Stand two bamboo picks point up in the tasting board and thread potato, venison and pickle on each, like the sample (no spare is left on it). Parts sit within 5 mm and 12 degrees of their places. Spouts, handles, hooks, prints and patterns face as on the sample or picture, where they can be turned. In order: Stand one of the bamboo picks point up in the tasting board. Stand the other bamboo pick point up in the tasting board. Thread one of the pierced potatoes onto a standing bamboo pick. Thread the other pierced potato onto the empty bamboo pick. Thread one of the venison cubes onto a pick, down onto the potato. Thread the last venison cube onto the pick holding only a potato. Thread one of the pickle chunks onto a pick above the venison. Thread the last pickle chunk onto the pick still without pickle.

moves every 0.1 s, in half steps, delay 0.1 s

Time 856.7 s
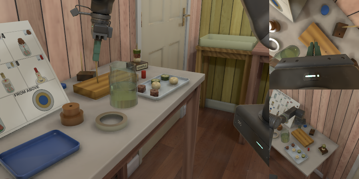C521 R466559469482598496479500598004e554463434

R502508499
R502508499
R502508499
R502508499
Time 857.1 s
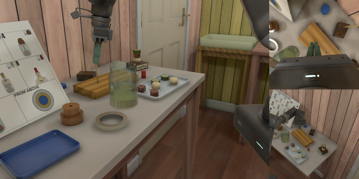C521 R466561469482598496479500598004e553464434

R502510499
R502510499
R500508498
R500508498
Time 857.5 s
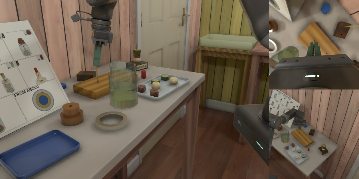C521 R467563469482598496479500598004e552464434

R502508499
R502510499
R502508500
R502506500
